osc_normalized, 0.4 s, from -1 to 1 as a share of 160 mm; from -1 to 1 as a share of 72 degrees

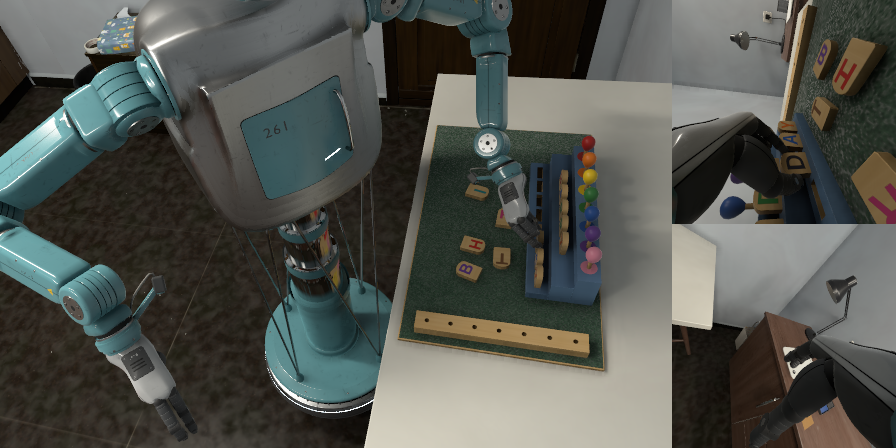R 367 -406 237, 0 0 -100, 100 0 0, 96, tips 15 -12 123, 21 106 124, 4 106 125. L 383 381 61, 57 33 -75, -70 68 -23, 21, tips 15 -22 124, 15 -71 125, 7 -45 65. Camera 861 -284 1086, -58 25 -77, 52 84 -12

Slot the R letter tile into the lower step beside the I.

[0.000, 0.000, 0.000, 0.000, 0.000, 0.000, -1.00, 0.000, 0.000, 0.000, 0.000, 0.000, 0.000, 0.000, 0.000, 0.000, -0.103, -0.113, 0.153, -0.102, 0.101, -0.033, 0.50, 0.000, 0.010, 0.001, -0.001, -0.012, 0.001, 0.000, 0.003, 0.021]
